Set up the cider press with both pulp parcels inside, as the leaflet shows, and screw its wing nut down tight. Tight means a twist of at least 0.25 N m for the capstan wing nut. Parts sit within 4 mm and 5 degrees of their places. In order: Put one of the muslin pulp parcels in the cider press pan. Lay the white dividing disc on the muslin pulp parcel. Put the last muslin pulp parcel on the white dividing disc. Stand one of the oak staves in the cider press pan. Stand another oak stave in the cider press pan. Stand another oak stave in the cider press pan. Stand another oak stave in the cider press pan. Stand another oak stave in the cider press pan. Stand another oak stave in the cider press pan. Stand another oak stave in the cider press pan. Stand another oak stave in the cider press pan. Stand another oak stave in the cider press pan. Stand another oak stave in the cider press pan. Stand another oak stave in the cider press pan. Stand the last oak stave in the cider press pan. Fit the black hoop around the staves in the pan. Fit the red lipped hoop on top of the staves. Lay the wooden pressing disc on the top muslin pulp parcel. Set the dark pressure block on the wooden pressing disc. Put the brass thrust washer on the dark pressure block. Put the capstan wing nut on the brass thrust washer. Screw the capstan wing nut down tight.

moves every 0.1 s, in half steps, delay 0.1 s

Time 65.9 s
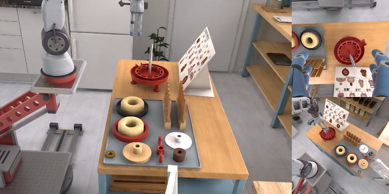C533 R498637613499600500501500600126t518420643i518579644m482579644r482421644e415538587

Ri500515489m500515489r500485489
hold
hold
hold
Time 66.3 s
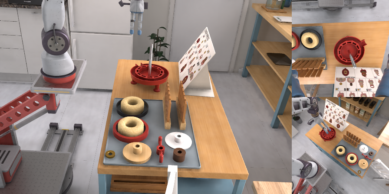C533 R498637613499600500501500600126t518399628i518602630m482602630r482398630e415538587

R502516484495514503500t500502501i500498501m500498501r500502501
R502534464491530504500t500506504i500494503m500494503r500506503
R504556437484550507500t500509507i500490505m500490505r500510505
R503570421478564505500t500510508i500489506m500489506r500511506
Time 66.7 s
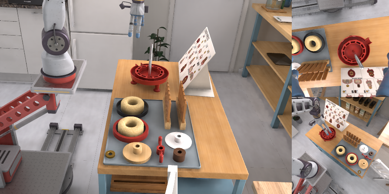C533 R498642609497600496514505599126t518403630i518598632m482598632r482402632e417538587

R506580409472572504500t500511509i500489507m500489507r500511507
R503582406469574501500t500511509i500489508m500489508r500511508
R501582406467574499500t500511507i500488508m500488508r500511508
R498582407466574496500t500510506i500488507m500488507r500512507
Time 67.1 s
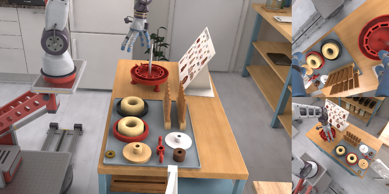C533 R498657590488597481559522577126t518416641i518585640m482585640r482415640e428541588

R498580409464574494500t500504501i500493503m500493503r500507503
R497582411463572490500t500514505i500477507m500477507r500524507
R499580414460570487500t500497499i500500501m500500501r500502501
R498580418458570485500t500498500i500502500m500502500
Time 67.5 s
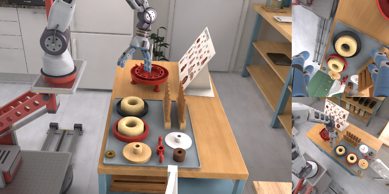C533 R498673571479592466589532531124t518428646i518568648m482568648r482432648e444546587

R498584426455568480500t500497500i500508498m500508498r500491498
R496588438456566478500
R496594456456560476500t500502501
R496592472458556476500
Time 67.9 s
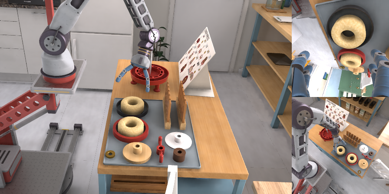C533 R497690557470582451595521478126t518425646i518575646m482575646r482425646e463556586

R496576491464542480500
R496556499475528484500
R498530502488514491500
hold
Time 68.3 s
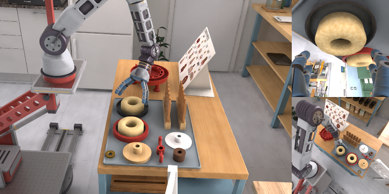C533 R496704554466574442587501451126t518426646i518575646m482575646r482425646e479570588

hold
hold
hold
R498512500
R498524500t500502500i500498500m500498500r500503500
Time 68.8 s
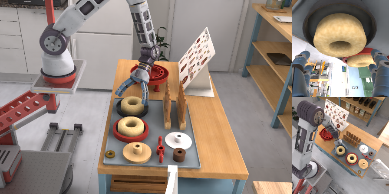C533 R496705554466574442587500450126t518426646i518575646m482575646r482425646e480571588

R498530500t500506500i500495500m500495500r500506500
R498526500t500509500i500492500m500492500r500509500
R500516500t500510500i500490500m500490500r500510500
Rt500510500i500490500m500490500r500510500
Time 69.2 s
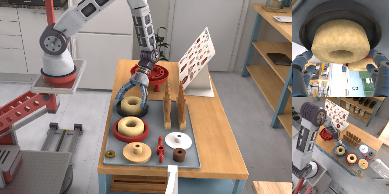C533 R495710554466574442587501450119t518433647i518568647m482568647r482433646e483574589

R500502500t500508500i500497500m500489500r500510500
Rt500494500i500501500m500489500r500511500
Rm500489500r500511500
Ri500500501m500489500r500512500
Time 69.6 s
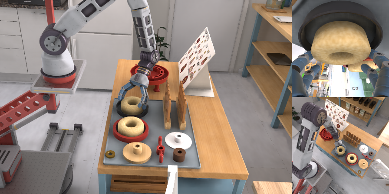C533 R495710554466574442587501450116t518435646i518567646m482554647r482446646e484575589

Rm500489500r500512500
Rm500488500r500512500
Rm500488500r500511500
Rt500515501i500487502m500491499r500509499
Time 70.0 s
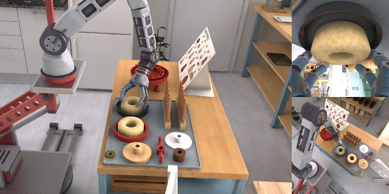C533 R495710554466574442587501450120t518431646i518567646m482539647r482461646e484575589

Rt500532501i500462501m500473493r500528493
Rt500544497i500442494m500458484r500542483
Rt500544496i500437491m500460483r500540482
Rt500548493i500433485m500472486r500528486
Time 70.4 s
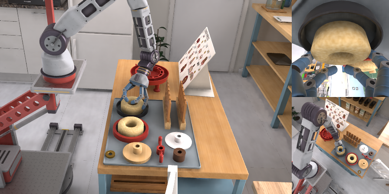C533 R495711554466574442587501450109t518439646i518564647m482506637r482495636e484575589

Rt500549493m500484494r500515495
Ri500433486r500515494
Rm500484492
Rt500547493m500483490r500516491
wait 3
R500496500
hold
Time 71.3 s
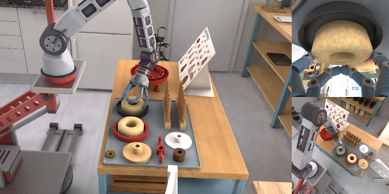C533 R495711554466574442587501450108t519441646i518565645m482506639r482495638e484575589

hold
hold
R500466500
R502432502
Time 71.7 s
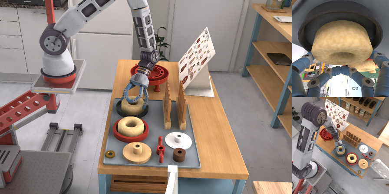C533 R495710554466574442587501450108t519441646i518565645m482506639r482495638e483574588

R504402511500498500500
R509392525500494500500
R515388551500492500500
R524394575500492500500
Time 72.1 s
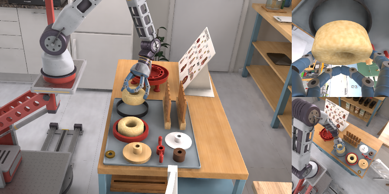C533 R496691557468574442588500452108t519441646i518565645m482506639r482495638e468560591

R530404595500492502500
R530410603498492502500
R533414608500492500500
R533416608500492500500
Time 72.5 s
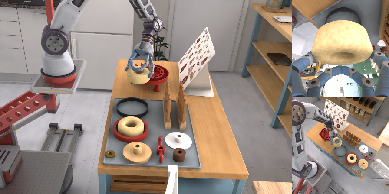C533 R502671576471574439591500458108t519441646i518565645m482506639r482495638e458554599

R532414605500492500500
R534416606500492500500
R532414605500492500500
R534416606500492502500
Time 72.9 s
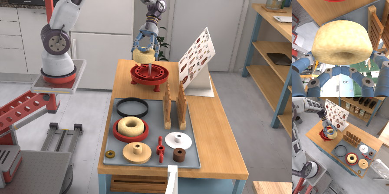C533 R508656595475574438593500463108t519441645i518565645m482506639r482495638e454553605

R532418604500492502500
R531430601500492500500
R526468586500490500500
R520510568500490500500
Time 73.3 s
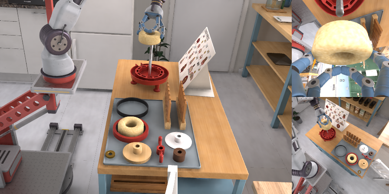C533 R515639619479574436595501469108t519441645i518565645m482506639r482495638e455556615

R514540540500492500500
R506544518
R502532502500498500500
hold
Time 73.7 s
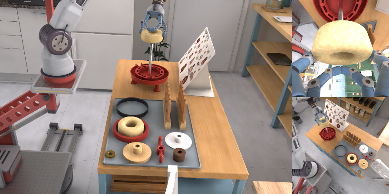C533 R518645626481574435596501473108t519441645i518565645m482506639r482495638e457560619

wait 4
R500500500
hold
hold
hold
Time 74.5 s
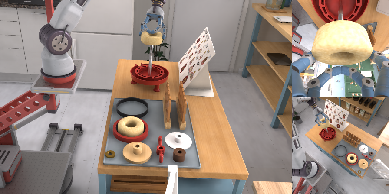C533 R518647626482574435596501474108t519441645i518565645m482506639r482495638e458560619

R500502500
R500508498
R501518496
R500532498
R500546500
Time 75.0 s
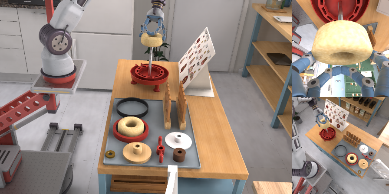C533 R518650625482574435596501474108t519441645i518565645m482506639r482495638e458561620

R500558500
R500566500502500498500
R500576500
R502580502
